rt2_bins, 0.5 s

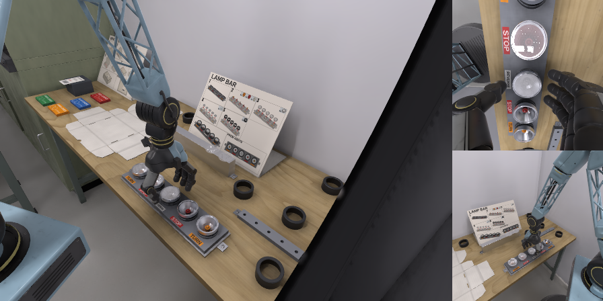R 461 -149 915, 2 -1 -100, 90 -43 2, 82, tips 0 -54 176, 30 47 178, 0 51 178, -30 47 178. Camera -55 -470 1487, 79 22 -58, 30 -95 4

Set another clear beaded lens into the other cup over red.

0 135 127 155 128 128 128 127 128 130 128 128 128 128 128 127 128 128 128 128
